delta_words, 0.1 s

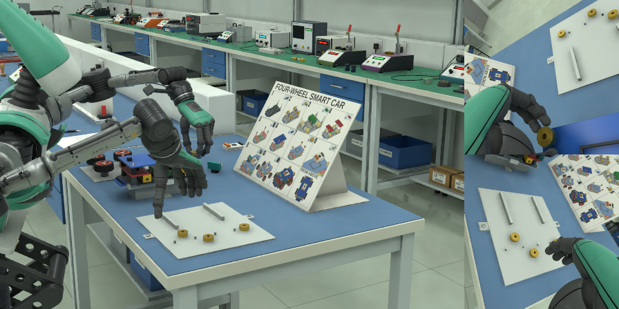R -122 444 1231, 0 100 0, 34 0 94, 96, tips 15 -21 118, 21 114 119, 4 115 121, -12 116 117, -27 111 98. L -107 470 1722, -1 100 1, -71 -2 70, 28, tips 15 -26 124, 23 -68 125, 6 -68 125, -10 -41 60, -22 -40 55. Base. Camera 583, 0 27 96, 100 1 0

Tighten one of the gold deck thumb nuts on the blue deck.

R right 1t500501500i499500500m500500500r500500500l500502498 L up 1 near 1 ccw 28 open 1t500500500i501499500m501499501r500502504l500500502 B500500500
